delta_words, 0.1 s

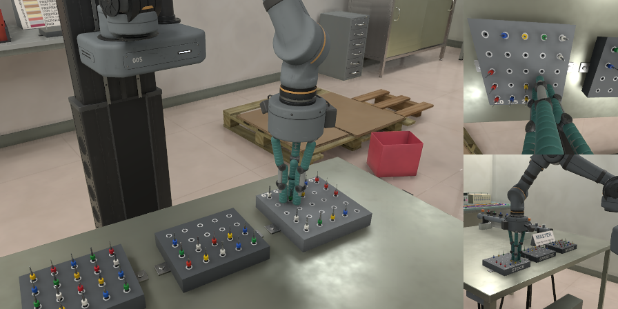R 110 442 679, 0 100 0, -29 0 -96, 15. Camera 484, -1 46 89, 100 1 0

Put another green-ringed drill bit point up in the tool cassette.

R right 0 tipaway 0 close 15
